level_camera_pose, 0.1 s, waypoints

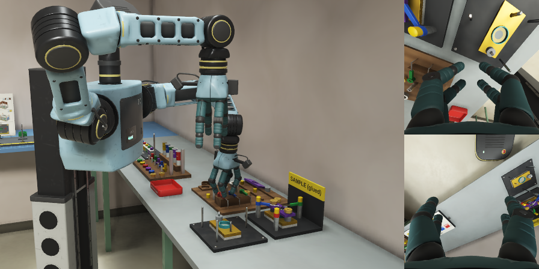R 24 185 892, 0 100 0, 16 0 99, 112, tips 19 -66 131, 19 66 131, -19 66 131, -19 -66 131. L 74 449 1298, -7 100 7, -68 0 -74, 24, tips 19 20 131, 19 -20 131, -19 -19 131, -19 19 131. Base. Camera 566, 0 20 98, 100 -1 0
R506546473500600500516500599112t500500500i500500500m500500500r500500500 L519612575493600507432500426024t500500500i500500500m500500500r500500500 B500500500

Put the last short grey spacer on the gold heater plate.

L529615590490599499505500400024
